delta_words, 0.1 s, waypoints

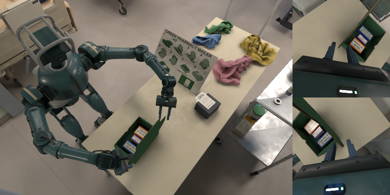R -88 1081 287, 42 89 20, 38 3 -92, 34. L 102 1084 543, -10 78 -62, -99 -3 12, 35. Base. Camera 1248, 0 85 53, 100 0 0

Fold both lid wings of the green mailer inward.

R down 10 away 5 tipnear 1 cw 1 tipright 1 close 22 L left 5 down 10 near 5 tipnear 1 cw 1 tipright 2 close 24 B500500500
